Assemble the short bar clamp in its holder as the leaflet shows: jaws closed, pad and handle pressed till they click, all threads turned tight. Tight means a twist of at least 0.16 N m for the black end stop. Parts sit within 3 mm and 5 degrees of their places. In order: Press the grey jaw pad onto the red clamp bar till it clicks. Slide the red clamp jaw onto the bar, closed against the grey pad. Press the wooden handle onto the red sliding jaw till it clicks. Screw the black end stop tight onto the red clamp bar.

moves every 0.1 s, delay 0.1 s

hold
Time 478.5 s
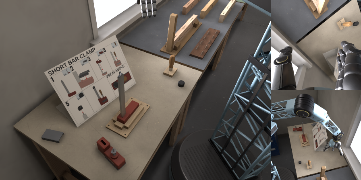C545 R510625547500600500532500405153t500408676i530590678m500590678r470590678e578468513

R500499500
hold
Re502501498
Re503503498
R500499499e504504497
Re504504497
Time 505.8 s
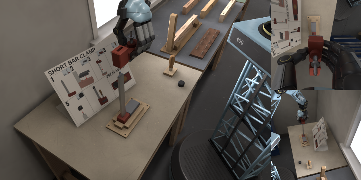C545 R494608416493599485583498445036t500468675i530527677m500527678r470528678e576454449

R497512502
R501506500
R501502499
R500500499
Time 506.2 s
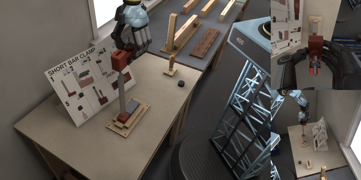C545 R492613418493599484585498448036t500468675i530527677m500527678r470528678e571458453

hold
hold
R501499500
R501501500
R500503500499500501500
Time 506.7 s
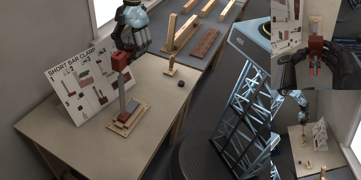C545 R492613417493599485585498447036t500468675i530527677m500527678r470528678e571458453

R500504501
R500504501
R501505500
R501505499499500501500
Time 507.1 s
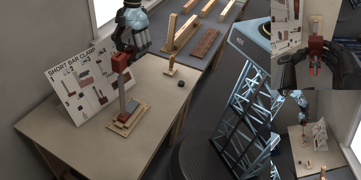C545 R492615418492598484585498448036t500468675i530527677m500527678r470528678e570459454

R500504500
R500504500
R500504500
R501504500
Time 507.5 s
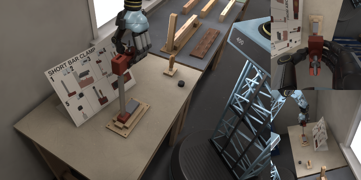C545 R492618418491598483585499447036t500468675i530527677m500527678r470528678e568461455

R501504500
R501504500
R500505500
R500504500r500482494
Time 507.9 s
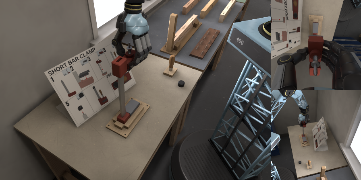C545 R492620418491598483585499448036t500468675i530527677m500527678r470528678e566462455

R500504500
R500504500
R500504500
R500503500
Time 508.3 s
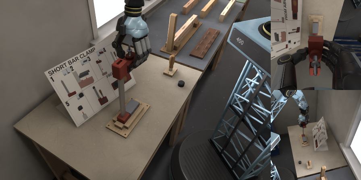C545 R492623418491598483585499448036t500468675i530527677m500527678r470527678e564463455

hold
hold
Rr500483494
R500503500
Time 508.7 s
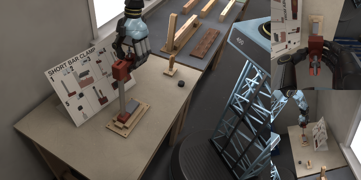C545 R492624418491598483585499448036t500468675i530527677m500527678r470527678e563463455

R500509500
R500519499
R500528499
R500537500
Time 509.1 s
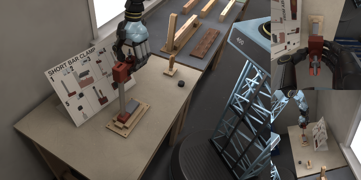C545 R492629418491598483585498447036t500468675i530527677m500527678r470527678e560466456

R500542500
R500545500
R500545499
R500544499
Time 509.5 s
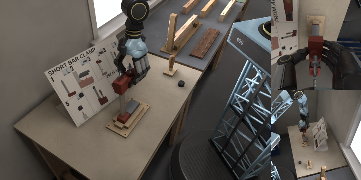C545 R492647418492598483585498448036t500468675i530527677m500527678r470527678e546476455

R500544500
R499545500
R499545499
R500541499
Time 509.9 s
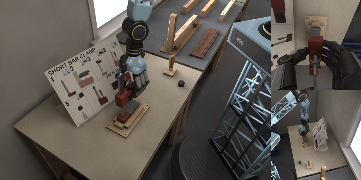C545 R492667418492598483585498448036t500468675i530527677m500527678r470527678e532490452

R500535500
R500526500
R499517500499501500500
R500510500
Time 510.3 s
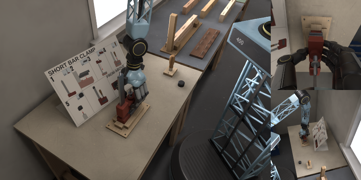C545 R492683418492598483585498448036t500468675i530527677m500527678r470527678e522502448

R500507500
hold
R500501500
hold
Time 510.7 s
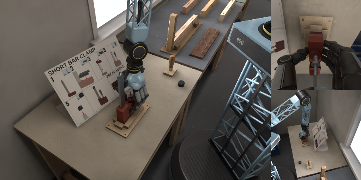C545 R492686418492598482585498447036t500468675i530527677m500527678r470528678e520505449

hold
R500502500500500500500t500526491i500487497m500486496r500487497
Rt500508501i500510504m500501502r500506503
Rt500481509i500551504m500528507r500544505
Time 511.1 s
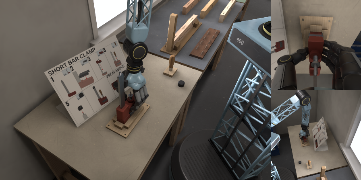C545 R492686418492598482585498447036t500468675i530527677m500527678r470528678e520505448

Rt500451505i500584488m500552503r500579491
Rt500444500i500574482m500553498r500583477
Rt500455494m500536494r500555475
Rt500477494i500516490m500518495
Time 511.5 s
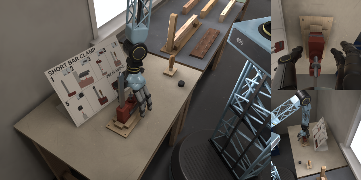C545 R492686418492598482585497447117t500432683i530600674m500572683r470598675e520506448

Rt500488496i500512491r500510492
Rt500493497i500510492
R501500501t500499498i500508493m500498499
R504498506t500505499m500494500
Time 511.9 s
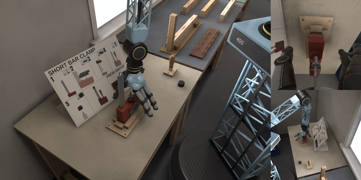C545 R492686418492598482585498447153t500409677i530620660m500590678r470623658e520506448

R509496514501500500500t500509500m500491500
R516493525t500510500m500490500
R523490535502500499500t500510500m500490500
R530488545t500509499m500490499
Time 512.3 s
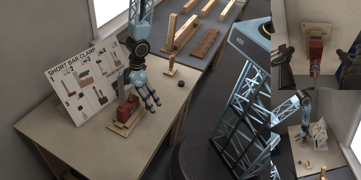C545 R496685423492598483585498447140t500417677i530624657m500580679r470624657e522503452

R535486550502500498500t500507499m500489499
R537486552503500498500t500506500m500489500
R537486551503500498500t500506500m500489500
R538487550503500498500t500507500m500489501
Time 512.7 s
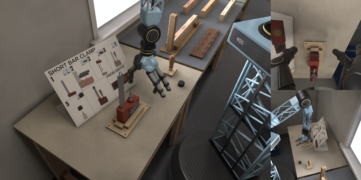C545 R510679445493599487585499447117t500426676i530624656m500566678r470624657e533496465

R538486551503500498500t500508499m500489500
R539487550504500498500t500509500m500489500
R539487549504500498500t500509500m500489500
R539487549504500498500t500509500m500495500
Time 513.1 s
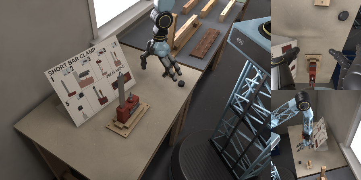C545 R526673467495600491585499447096t500434676i530624656m500553678r470624657e548490477

R539487550504500498500t500509500m500495500
R538489547504500497500t500509500m500496500e535490519
R534492542503500498500t500509500m500496500e531493516
R528495535503500498500t500509500e524496512
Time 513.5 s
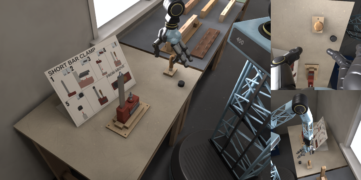C545 R542668488498600497585500448079t500444676i530624656m500546678r470624657e564485487

R521499526t500502500i500500501m500495500e515499509
R511502515t500510499i500498502m500481497r500496504e504501504
R505504506501500499500t500502500i500500501m500500499r500501500e496503501
R501503502t500503500m500505500
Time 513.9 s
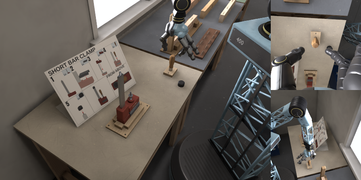C545 R552667499499600499585500448065t500451676i530625657m500539678r470624658e572484492

R501502501
hold
R500500500
hold
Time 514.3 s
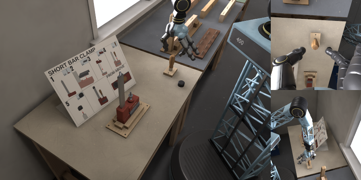C545 R552668500500600500585500448066t500454676i530625657m500543678r470624658e571485492

hold
R500507500t500503500m500497500
R499516501t500505500m500495500
R499524501t500505500
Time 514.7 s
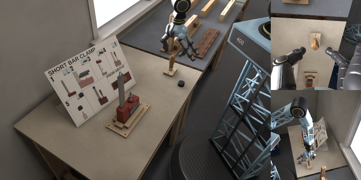C545 R552670500500600500585500448064t500455676i530625657m500542678r470624658e570486492

R500526501t500505500m500495500
R500520500t500505500m500495500
R499512500t500505500m500495500
R500506500t500505500m500495500
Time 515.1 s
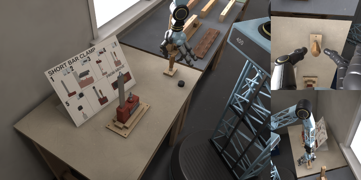C545 R552680501500600500585499448053t500460676i530625657m500536678r470624658e560494493

Rt500506500m500495500
Rt500506500m500495500
Rt500506500m500495500
Rt500506500m500496500
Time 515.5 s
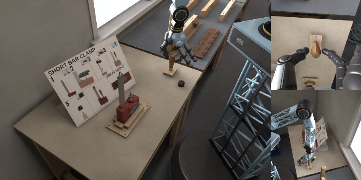C545 R552681501500600500585500448041t500466676i530625657m500530678r470624658e558496492

Rt500506500m500496500
Rt500506500m500496500
Rt500506500m500496500
Rt500505498i500499501m500492498r500500499
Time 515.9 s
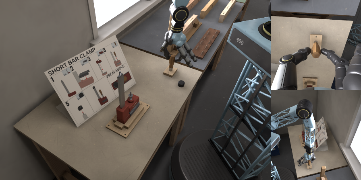C545 R552681501500600500585500448032t500472676i530625657m500527678r470624658e558496492

Rt500516494i500496504m500475490r500497502
Rt500526488i500493506m500459480r500494505
Rt500529486i500492507m500455476r500494505
R500499500t500530487i500490507r500494504
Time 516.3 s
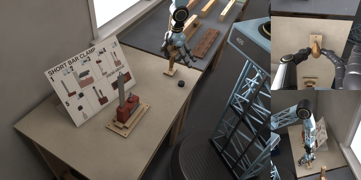C545 R552681501500600500585500448027t500475675i530619662m500525677r470616665e558496492

R500494500t500529487i500493505r500495503
R500486499i500494504r500496503
R498474497i500492505
R494466492
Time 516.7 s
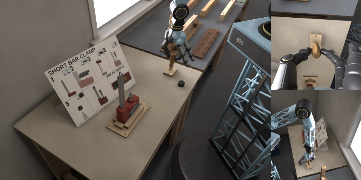C545 R552677500500600500585500448027t500475675i530610669m500525677r470606671e560493492

R484463478i500494504r500501499
R473466463i500495503
R465471455
R464476452i500499500r500497502
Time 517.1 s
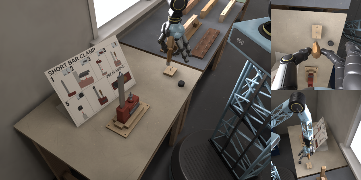C545 R543662489500600500585500448027t500475675i530602673m500525677r470607670e567480485

R464479451i500499500r500496502
R463480451i500498500m500455476e485485465
R463480451i500497502e487487467
R463480451i500496502r500496502e491489471
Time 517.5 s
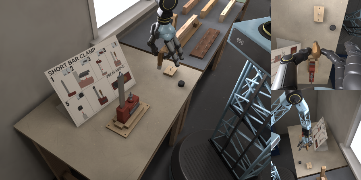C545 R528652468500600500585500448027t500475675i530600674m500525677r470603673e561472469

R464480452i500496502r500495502e493491474
R463481451i500498500e492493475
R463483450i500499500r500496502e490495475
R463485450i500499500r500496502e488498476
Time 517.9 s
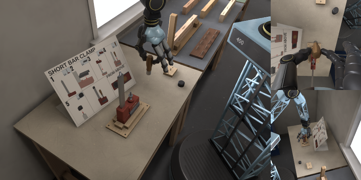C545 R512644447501600500585500448027t500475675i530596676m500525677r470598675e557468456

R465490451e484502477
R467495454e482505478
R472500461e481508481
R479503469e483508485
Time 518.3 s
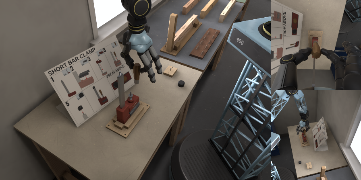C545 R498640426501600500585499448027t500475675i530595676m500525677r470595676e551468445

R487504480e488507491
R493504490
R497502496
R499500498
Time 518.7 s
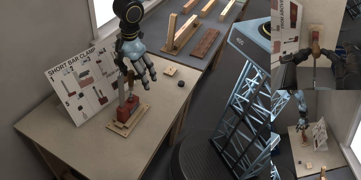C545 R493642419501600500585499448027t500475675i530595676m500525677r470595676e545471440

R499500498
hold
R500500500
hold
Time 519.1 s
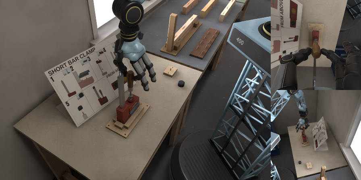C545 R493642418500600500585500448027t500475675i530595676m500525677r470595676e545471440

hold
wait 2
R500502501
R499504502499499499500
R499505502499499498500
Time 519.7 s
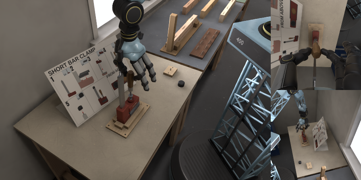C545 R493643418500600500585500448027t500475675i530595676m500525677r470595676e544472440

R499506501
R500506500
R500505499
R501505500
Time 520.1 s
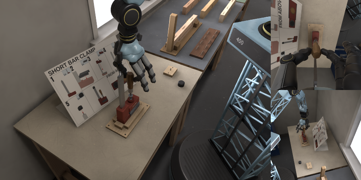C545 R492645419502600499586498449027t500475675i530595676m500525677r470595676e542474442

R501506500
R500506500
R500503500
hold
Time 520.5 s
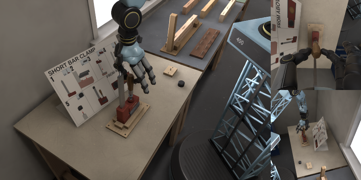C545 R492648419502600499586498449027t500475675i530595676m500525677r470595676e541476442

hold
hold
R500505500
R500509500
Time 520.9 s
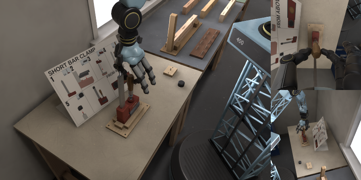C545 R493648419502600499586498449027t500475675i530595676m500525677r470595676e541476442

R500510500
R500509500
R500507500
R501509500
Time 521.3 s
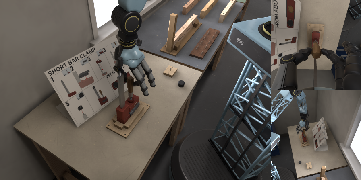C545 R492651419502600499586498449027t500475675i530595676m500525677r470595676e538478441

Rt500527488
R501508500t500528488m500456478
R501507500
R501504500
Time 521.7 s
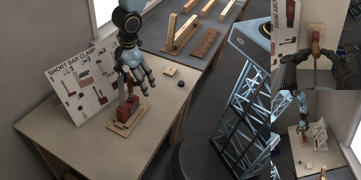C545 R492651419502600499586498449027t500476675i530595676m500525677r470595676e538478441

R501502500
R501500500
R501498500
R500496500
R500496500
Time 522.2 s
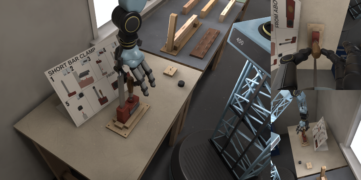C545 R492651419502600499586498449027t500475675i530595676m500525677r470595676e538478441

hold
hold
hold
R501500500t500515494m500476491
R501502500t500501500m500499500
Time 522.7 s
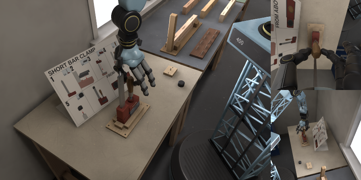C545 R492650419502600499586498449027t500475675i530595676m500525677r470595676e539477441

R500500500t500499500m500501500
R500497501
R503497505t500500499
R508496510t500499500m500500499
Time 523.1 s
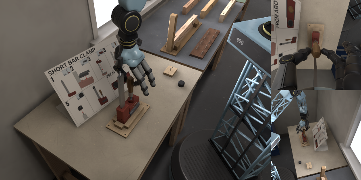C545 R492650419502600499586498449032t500473675i530595676m500528678r470595676e539477441

R516496520500499500500t500495500i500502499m500504500r500502499
R524497529t500490500i500515492m500508500r500515492
R534503536500498500500t500487501i500517491m500511501r500522487
R542511538500498500500t500486501i500516490m500513501r500522486
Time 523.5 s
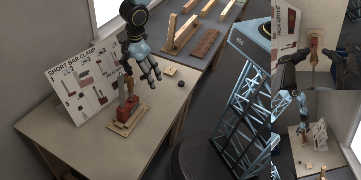C545 R500649429502600499586498450042t500467675i530603672m500532677r470603672e543475446

R546519537500497500500t500488500i500515489m500511500r500514490
R547524534500496501500t500492500i500513490m500507500r500509493
R548528531500496501500i500509493
R548530529501496500500i500505496r500503497
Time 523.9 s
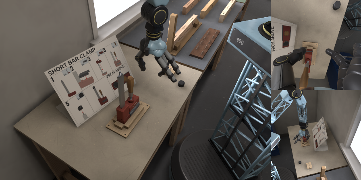C545 R520658445501600499589499454066t500455676i530621660m500544678r470622660e546475452

R547530527501496500500r500503497
R545529526501496500500e462529475
R546530527501496500500i500501499r500504496e460538480
R546531528502496500500r500505496e460547488
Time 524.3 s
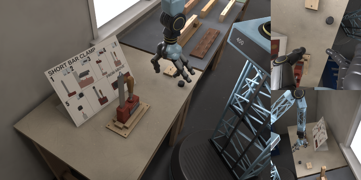C545 R540671456501600498592499460068t500454676i530624657m500544678r470621660e534484446

R544531528502496500500e463552496
R542530525502496500500r500503497e468554504
R535527520501497500500e475550508
R527523516501498500500e482542508
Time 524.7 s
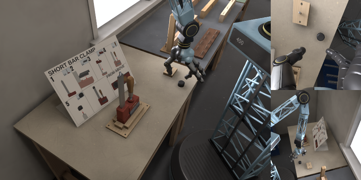C545 R559684468500600499594500465068t500454676i530624657m500544678r470625657e519505446

R516516510
R508510504501499500500
R502506501
R501504500
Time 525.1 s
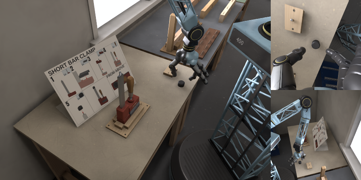C545 R565690471500600500595500467068t500454676i530625657m500544678r470625657e514518449

hold
hold
hold
R500507500t500503500m500497500
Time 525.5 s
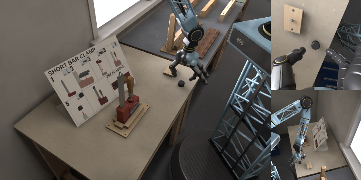C545 R565691471500600500594500467068t500454676i530625657m500544678r470625657e513520449

R500515500t500505500m500495500
R500523501
R500525501t500505500m500495500
R500520501t500505500m500495500
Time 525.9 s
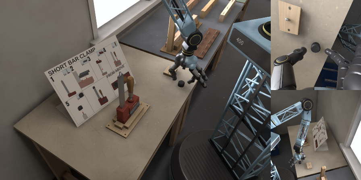C545 R565698472500600500594500467060t500457676i530625657m500540678r470625657e511527449

R500512500t500505500m500495500e497513503
R501505500t500505500m500495500e500505504
Rt500505500m500495500e500502501
R500500500t500505500m500495500
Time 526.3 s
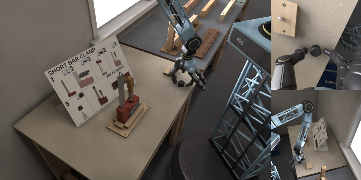C545 R565703472500600500594500467049t500462676i530625657m500535678r470625657e509534450

Rt500505500m500495500
Rt500505500m500495500
Rt500505500m500495500
Rt500505500m500495500
